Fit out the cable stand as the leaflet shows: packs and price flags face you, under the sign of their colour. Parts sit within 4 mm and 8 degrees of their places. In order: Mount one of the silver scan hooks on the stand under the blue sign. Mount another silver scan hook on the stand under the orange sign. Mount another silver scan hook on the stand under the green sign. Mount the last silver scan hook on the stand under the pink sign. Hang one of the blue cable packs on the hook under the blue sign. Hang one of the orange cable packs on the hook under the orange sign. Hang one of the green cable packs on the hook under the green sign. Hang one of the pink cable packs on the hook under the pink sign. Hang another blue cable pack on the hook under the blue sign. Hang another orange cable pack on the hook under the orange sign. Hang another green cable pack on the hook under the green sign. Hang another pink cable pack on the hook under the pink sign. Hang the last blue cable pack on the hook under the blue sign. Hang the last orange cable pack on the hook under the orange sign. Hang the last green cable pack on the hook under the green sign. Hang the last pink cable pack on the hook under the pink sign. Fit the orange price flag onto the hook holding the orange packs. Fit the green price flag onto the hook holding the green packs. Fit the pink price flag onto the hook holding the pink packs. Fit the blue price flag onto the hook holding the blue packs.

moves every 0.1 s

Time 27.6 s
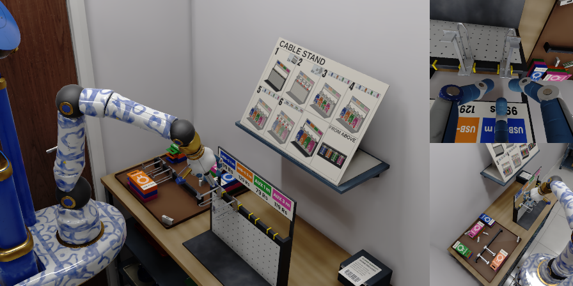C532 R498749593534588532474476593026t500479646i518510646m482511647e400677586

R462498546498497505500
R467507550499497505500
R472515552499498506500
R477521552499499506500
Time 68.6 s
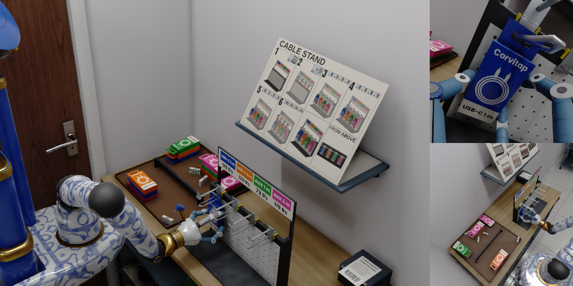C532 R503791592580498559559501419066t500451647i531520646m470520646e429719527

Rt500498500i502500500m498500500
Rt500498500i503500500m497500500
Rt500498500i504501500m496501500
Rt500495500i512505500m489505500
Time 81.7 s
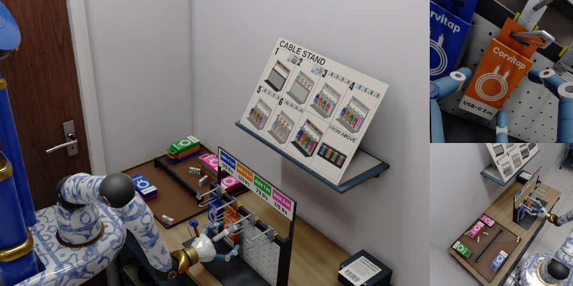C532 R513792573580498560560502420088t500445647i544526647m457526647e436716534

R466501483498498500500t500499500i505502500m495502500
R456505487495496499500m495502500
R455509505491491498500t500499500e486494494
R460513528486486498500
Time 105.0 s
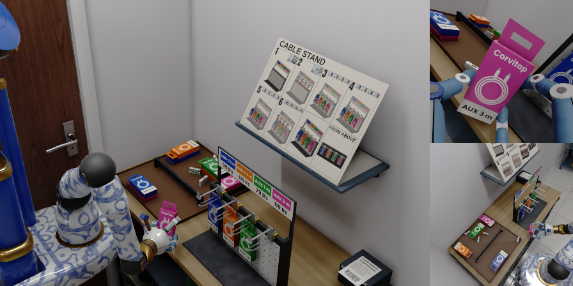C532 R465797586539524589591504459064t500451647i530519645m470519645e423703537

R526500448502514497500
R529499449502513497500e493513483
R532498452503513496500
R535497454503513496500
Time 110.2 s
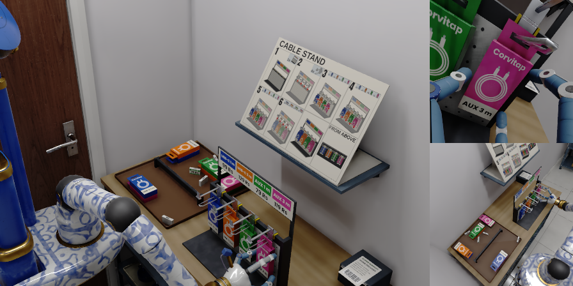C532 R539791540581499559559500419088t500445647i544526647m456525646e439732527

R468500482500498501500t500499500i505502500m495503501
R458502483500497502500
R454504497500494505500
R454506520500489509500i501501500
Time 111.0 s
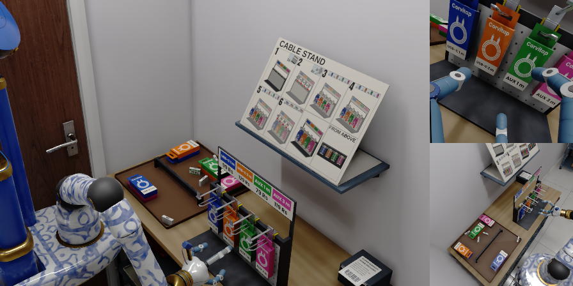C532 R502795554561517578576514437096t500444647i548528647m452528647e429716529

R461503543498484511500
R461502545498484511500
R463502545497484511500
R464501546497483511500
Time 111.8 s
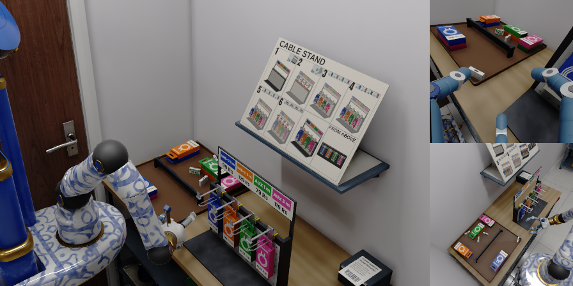C532 R469797594511539591591534475096t500444647i548528647m452528647e431699548

R470494551488479505500
R471491552485478503500
R474490551482477500500
R477491551480477497500
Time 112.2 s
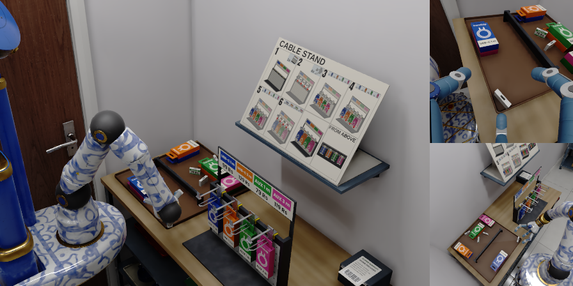C532 R456794616482560578595532497096t500444647i548528647m452528647e426688568

R479493550480477495500
R481495549480477492500
R483496547481478490500
R482497545482479488500
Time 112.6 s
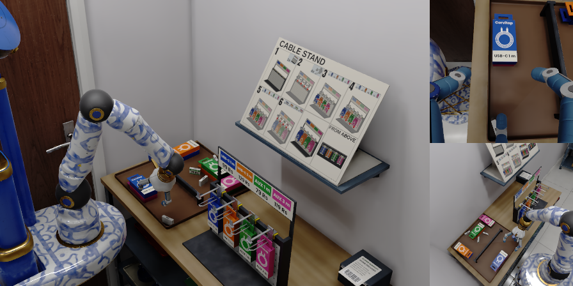C532 R447793636469583547595523522096t500444647i548528647m452528647e416681586

R482499543483479486500
R482500542483479484500
R482502540484480483500
R481505538485481482500
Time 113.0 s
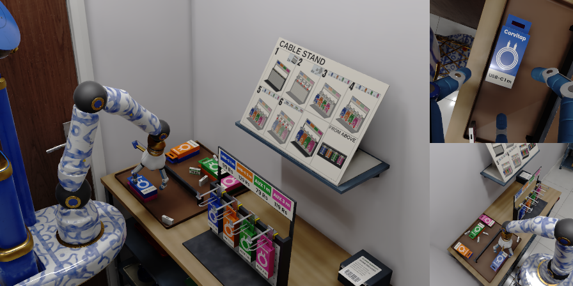C532 R439794653481597515587510547096t500444647i548528647m452528647e410679597

R483509533487483482500
R486513526490487484500
R491511516494492489500
R497505507498497495500
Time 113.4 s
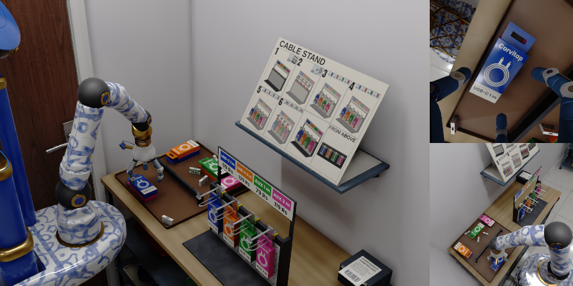C532 R434799662499600500579500562096t500444647i548528647m452528647e410681606

hold
hold
R500502499
R499512501
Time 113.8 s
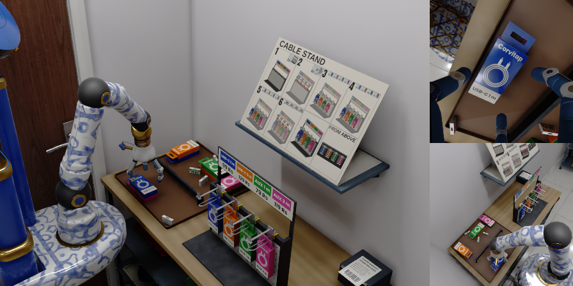C532 R434800662500600501579500561096t500444647i548528647m452528647e410681607

R499522502500501500500t500503500i498499500m502499500
R500524502i497498500m503498500
R500520501t500507500i492495500m508495500e514508510
R500511500t500499500i499499500m500499500e509505505
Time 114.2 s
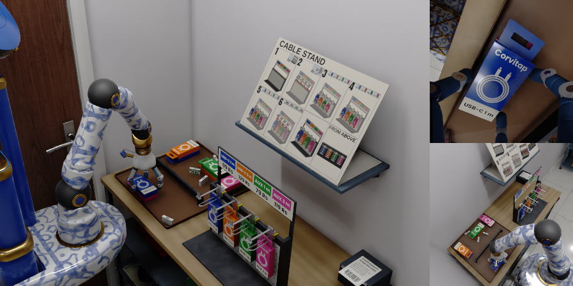C532 R434810663499600500580500561086t500448647i544525647m456525647e417685612

Rt500504500i494496500m506497500
R499500499t500498500i503502500m497501500
Rt500502500i498499500m502499500
R500500500t500505500i496498500m504498500
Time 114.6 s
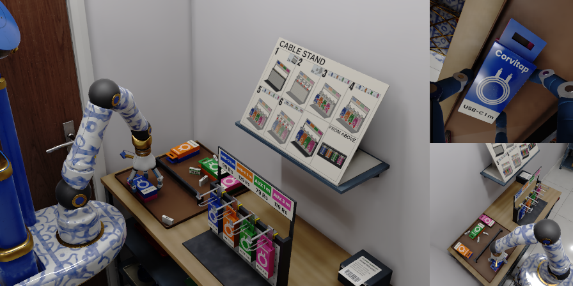C532 R434810662500600501580500561085t500448647i543525647m456525647e417685612

Rt500505500i496498500m504498500
Rt500505500i496498500m504498500
Rt500502500
Rt500506499i492495499m508495499
Rt500511498i487492497m513492497
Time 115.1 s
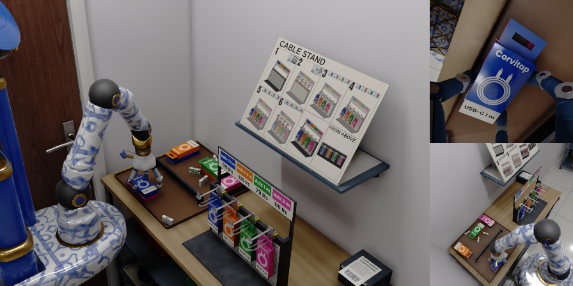C532 R434810662500600501580500561074t500452647i537523647m462523647e417685612

Rt500512498i487491497m513491497
R500497500t500516497i488490497m511490497
R500487500t500515498i491491498m509491498
R500476500
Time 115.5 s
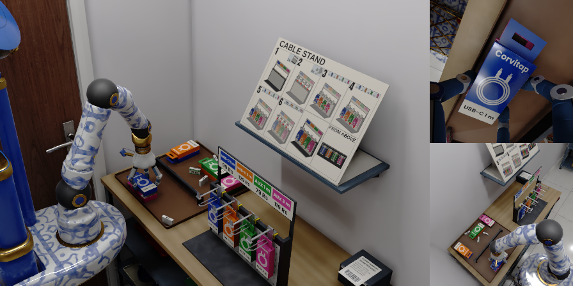C532 R434806663500600501579500561062t500453647i527521645m472521645e416684611

R500471499i496491499m505491499
R500474500i499491499m502491499
R500484500t500513498i501492499m499492499
Rt500512498i502492499m498492499
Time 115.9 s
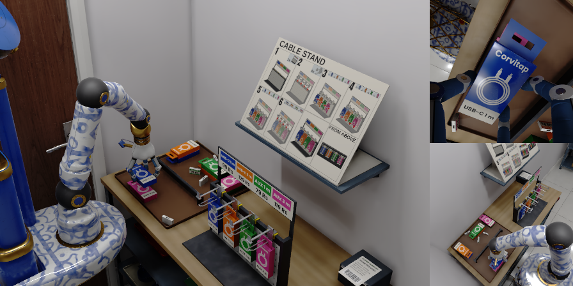C532 R434797662500600501579500561061t500453647i527521645m473521645e410681606

Rt500511499i503493500m496493500
Ri504493500
R502499498500501501500t500512498i501492499m499492499
R509492487505504504500t500515497i499491498m502490498
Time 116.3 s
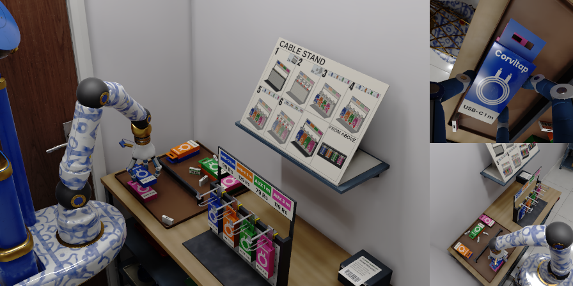C532 R435797662498600502580500560063t500452647i529520645m471520646e410681606

R518486473510508508500t500516497i496490498m503490498
R525486458515512510500
R530490449518516510500
R531493444520518509500i498490499
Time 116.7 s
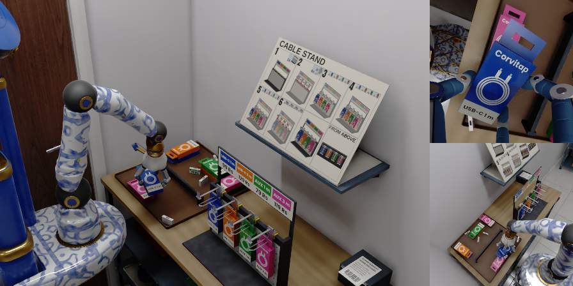C532 R446791644488595527591500541062t500453647i529520645m471520645e403677594

R529495443521519507500
R527497443522520505500
R524499442523520502500t500515498m501491499
R520501443523520499500t500514498i499491499m500491499
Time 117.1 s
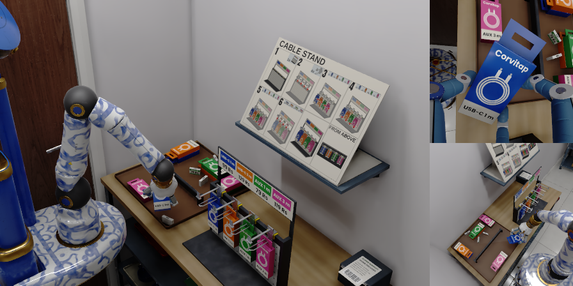C532 R458790620496579561599496511062t500453647i529520646m471519645e405678586

R517502446523521497500i500491499
R515503450523521496500m499491499
R514503452523521494500m500491499e525516455
R513503455522522493500t500516497i499490498e521520450
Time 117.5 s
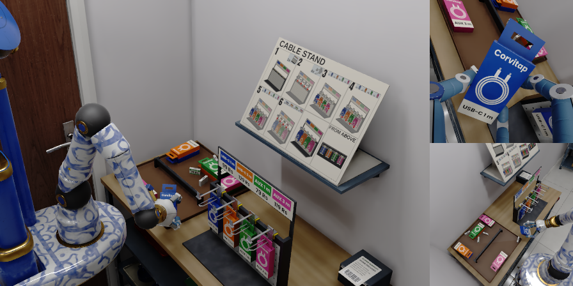C532 R465790599525552582597491476063t500452647i529520646m471519646e416683570

R512504459521522492500i499489498m501490498
R513505464520523491500
R515504468520523491500m500490499
R519504473520523490500
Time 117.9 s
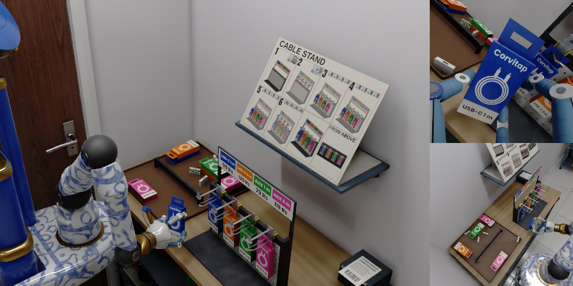C532 R473790583559521578581492442063t500451647i529519645m471519645e424695548

R523504480519524490500
R527503490516521492500
R527501500512516494500
R517500503507510496500
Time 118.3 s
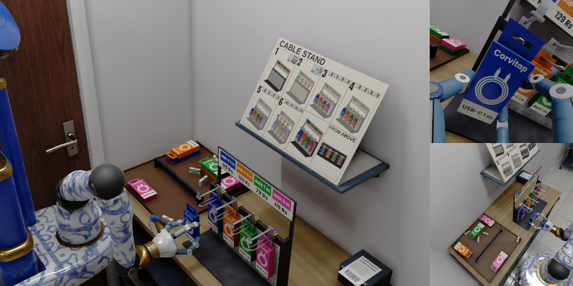C532 R485791579579499561561499421063t500451647i529519645m471519646e429710534

R505500503
hold
hold
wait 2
R501499502
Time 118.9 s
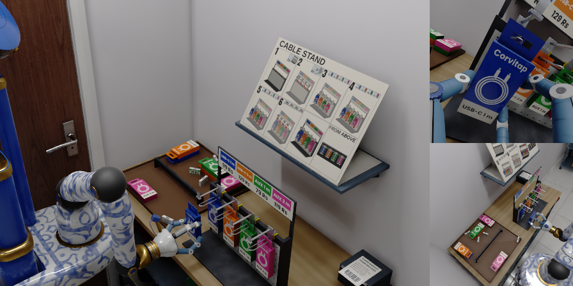C532 R485791579581498559559500419063t500451647i529519645m471519646e430711534

hold
hold
hold
R504498503
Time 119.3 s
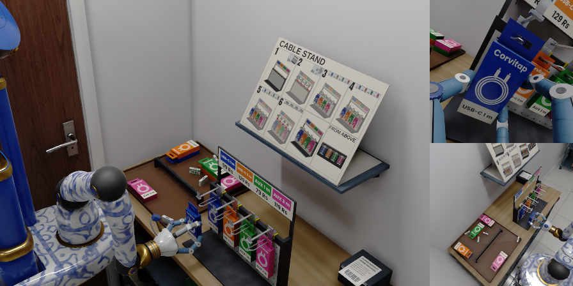C532 R485791579580498559559500419063t500451647i529519645m471519646e430711534

R509497505
R510498505
R508499505
R507500505
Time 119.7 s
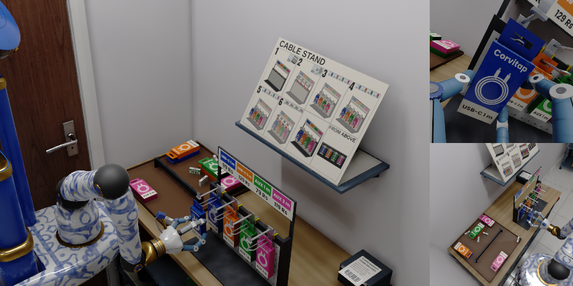C532 R489790582580498559559500420063t500451647i529519645m471519646e432710536

R508500506
R511501508
R514502510
R515501512
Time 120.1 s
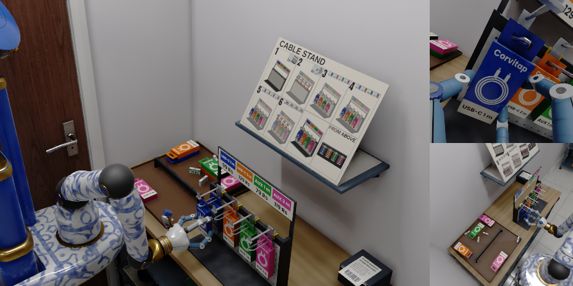C532 R495791586580498560560500420063t500451647i529519645m471519646e435711538

R514499511500501500500
R509500507
R505501504
hold
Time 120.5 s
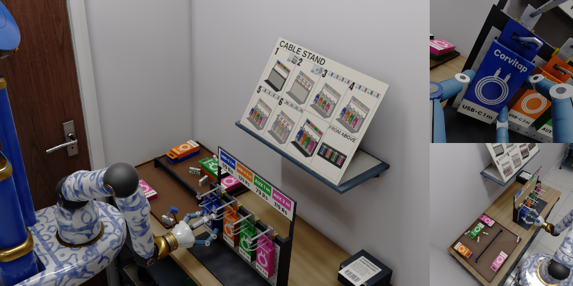C532 R498791588581498559559500419063t500451647i529519645m471519646e438712540

hold
R500500500
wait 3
R500500499
hold
R499500499
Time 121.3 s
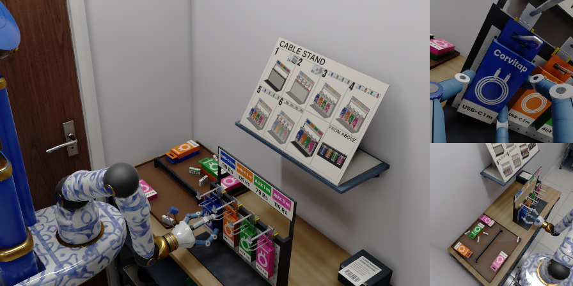C532 R498791588581498559559500419063t500451647i529519645m471519646e438712540

hold
R500500500
hold
Rt500509499i499496499m501496499
R500500500500499500500t500499500i499500500m501500500
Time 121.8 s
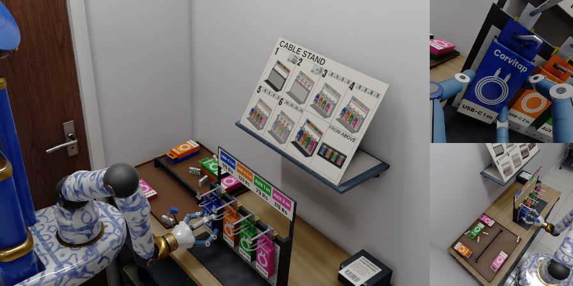C532 R498791588581498559559500419063t500451647i529520645m471519646e438712539

Ri501500500m499500500
Rt500499500i502500500m498500500
Rt500499500i503501500m497501500
Rt500498500i504501500m496501500
Rt500494500i513505501m488505501
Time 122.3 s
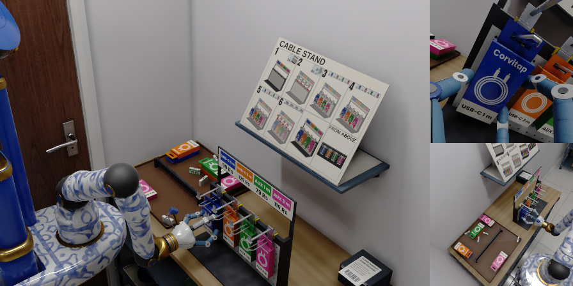C532 R498791588580498560560500420069t500448647i531521645m468521646e438712539

Rt500494500i513505501m488505501
Rt500497500i510504501
R496500497t500501500m495502500
R485500489t500504500i502500500
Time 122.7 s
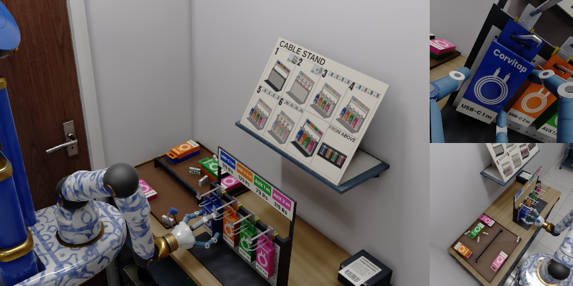C532 R498791588580498560560500420088t500443647i543526647m457525647e438712539

R474501485500498502500t500499500i506502500m494503500e484495490
R466505490498492508500t500499500e481487496
R462508500495486514500t500499500
R464509513493481519500
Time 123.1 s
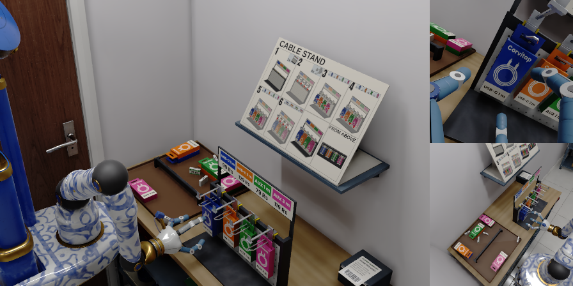C532 R483794584573509568567504426095t500444647i548527647m452528647e431707538

R468507522491478523500
R473504530490478524500
R479500537488479524500
R486496545486481523500
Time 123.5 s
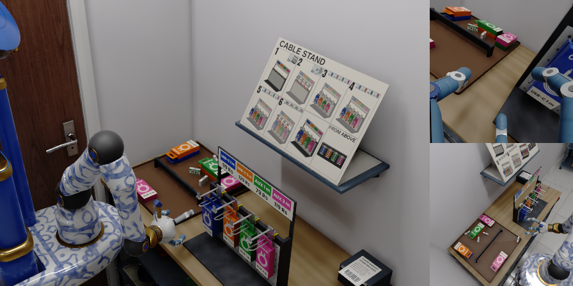C532 R470796597541539582583522448096t500444647i549528647m452528647e427693556

R492493552485483522500
R497492557485486520500
R501492560485489518500
R503492562485491516500
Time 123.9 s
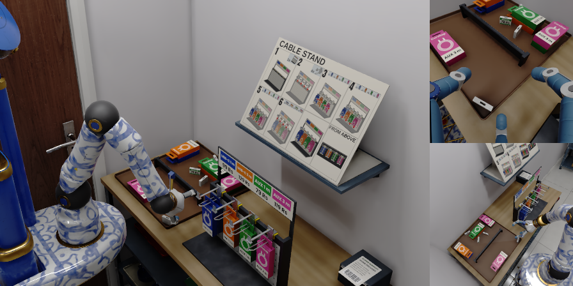C532 R467794621507565576584537460096t500444647i549528647m451528647e421684578

R504492562485494513500
R505493562486496510500
R505495562487498509500
R505497563487500507500
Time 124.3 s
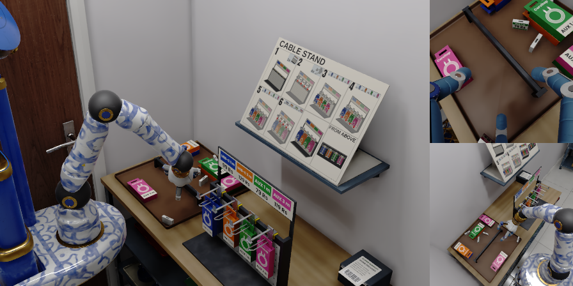C532 R469792648489580559580542458096t500444647i549528647m451528647e422683591

R505497563487501505500
R505498563487502504500
R505499562487503503500
R503500562487504501500
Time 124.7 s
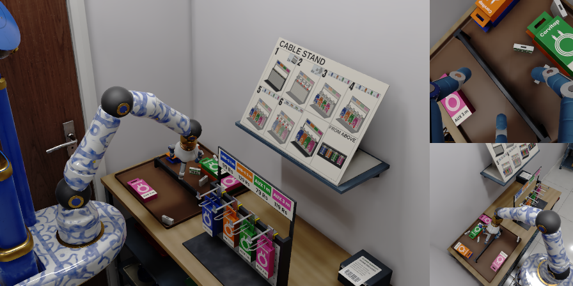C532 R471792675484589542577538449096t500444647i549528647m451528647e428689608

R502502562486505499500
R502503562486507498500
R501505562485508496500
R499508562484508494500
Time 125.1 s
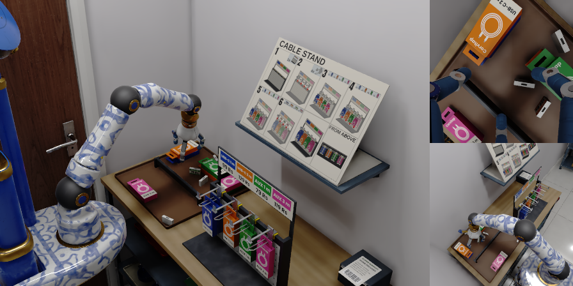C532 R471793702488597522573523435096t500444647i549528647m451528647e429701631

R498511558484509493500
R498514548486508493500
R498514534489506494500
R499509516494504496500
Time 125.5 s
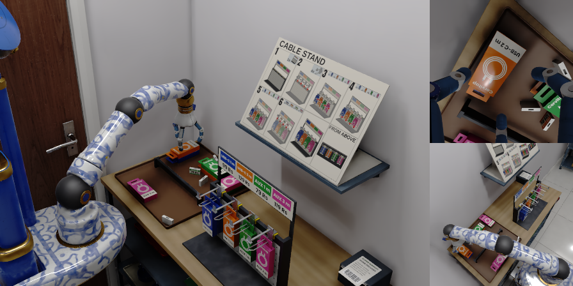C532 R470798723499600501567502425096t500444647i549528647m451528647e427725654

hold
hold
hold
hold
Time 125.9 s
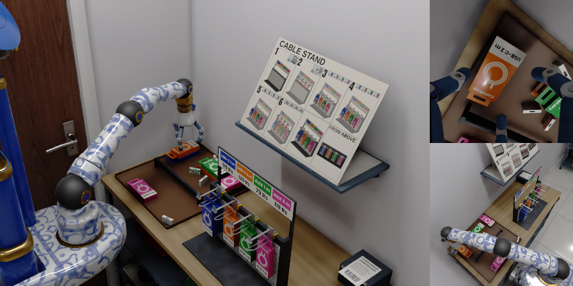C532 R470799724500600500565500424096t500444647i549528647m451528647e427727655

hold
R501501499
R502501499
R501500499
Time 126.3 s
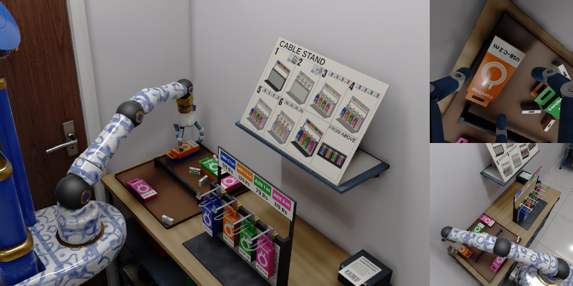C532 R471799723500600500565500424096t500444647i549528647m451528647e427727655

hold
hold
R501512503
R502524505500499500500t500503500i497499500m502499500
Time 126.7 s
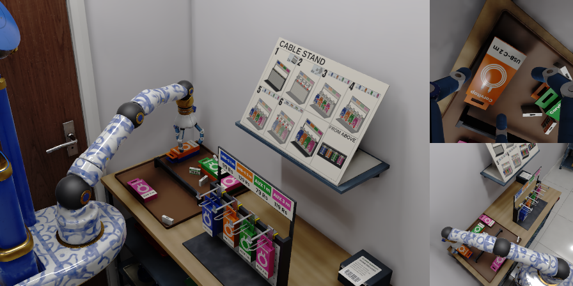C532 R471803724500600500566500425096t500444647i549528647m451528647e427728656

R501527504t500504500i496498500m504498500
R500521501t500508500i491495500m509495500
R500511500t500501500i498499500m501499500
Ri501501500m499500500
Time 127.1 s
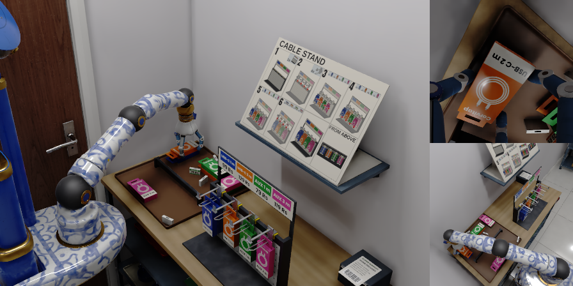C532 R471810725500600500566500425084t500449647i543525647m457525647e428733657

R500500500i503502500
Rt500503500i497498500m503498500
Rt500505500
hold
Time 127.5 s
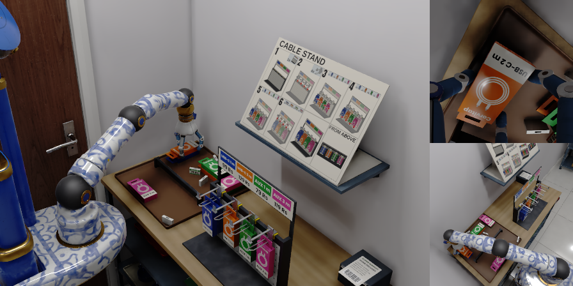C532 R471810725500600500566500425082t500451647i542524647m458524647e428733657

Rt500505500i496498500m504498500
Rt500502500
Rt500506499i492495499m508495499
Rt500510499i487492498m512492498
Rt500512498i487491497m513492497
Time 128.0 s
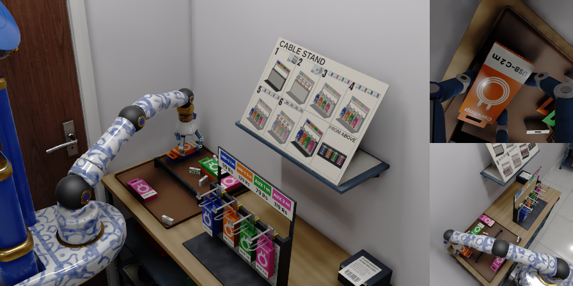C532 R471810725500600500566500425070t500453647i534522646m465522646e428733657

R500498500t500516497i489491497m511491497
R500487500t500518497i493490498m507491498
R500475499t500516498i497490499m503490499
R500471499t500515498i498489499m502489499
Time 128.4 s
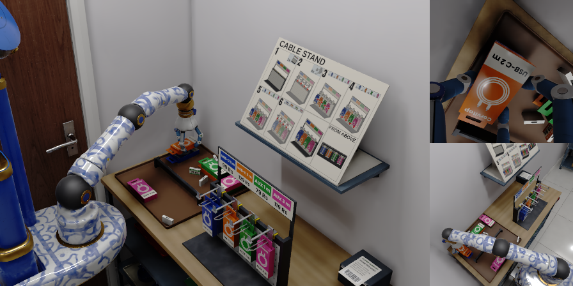C532 R471803725500600500566500425064t500454647i530521645m470521645e428731656

R500474500
R500485500i499488499m501489499
R500495499i493492498m507492498
hold
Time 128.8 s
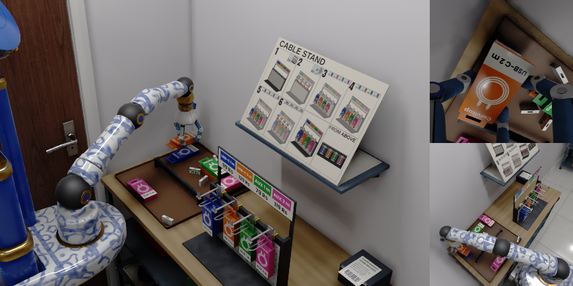C532 R471798725500600500566500425063t500453647i529521646m471521645e428729656

hold
hold
Rt500514498i499492499m501493499
R499499501t500513498i501493499m499493499
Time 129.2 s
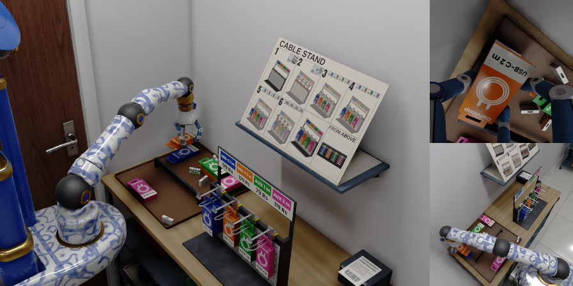C532 R471798725500600500566500425061t500453647i527521645m473521645e428729656

Rt500512498i502493500m497494500
Rt500511498i503493500m497494500
R500500500
Ri501493499m499493499
